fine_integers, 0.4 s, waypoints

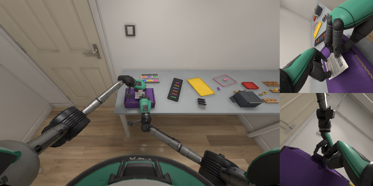R 509 -11 100, 90 9 -42, 42 0 91, 0, tips 15 40 124, 21 51 126, 5 50 125, -12 47 122, -28 49 109. L 586 -5 89, 38 4 -93, -12 99 -1, 21, tips 13 -22 124, 15 -72 125, 6 -43 69, -10 -41 62, -21 -40 56. Base. Head 0 48. Camera 82 0 641, 66 0 -75, 0 -100 0
50885,-1078,9998,14941,15874,10543,0,1516,4005,12389,2104,5116,12579,463,4981,12500,-1246,4698,12188,-2780,4942,10943,58556,-473,8889,-1716,27473,173,2080,1271,-2196,12380,1465,-7208,12463,648,-4343,6937,-971,-4087,6183,-2149,-3962,5588,0,0,0,0,8385

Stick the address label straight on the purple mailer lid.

51297,-683,9939,14951,15908,10538,0,1501,3787,12376,2149,5347,12580,459,5251,12470,-1246,5011,12186,-2775,5256,10941,58567,48,7417,-1728,27610,376,2347,1563,-1982,12443,1555,-7417,12530,648,-4349,7156,-971,-4087,6383,-2149,-3962,5788,-8,3,2,6,8381
